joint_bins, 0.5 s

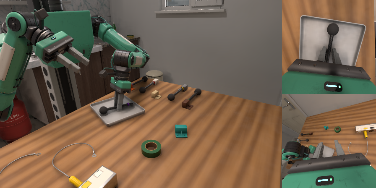R joints 44 32 -10 116 -129 92 21, 653 -250 254, 71 38 -59, 33 -92 -21, 39. L joints 62 6 -62 79 -116 92 -44, 616 -87 21, -1 -26 -97, -96 28 -7, 22. Torso joints 553. Camera 1167 -537 405, -61 67 -42, 75 66 -4

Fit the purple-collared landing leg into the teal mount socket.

128 128 128 128 128 128 128 90 128 128 128 128 128 128 128 0 128
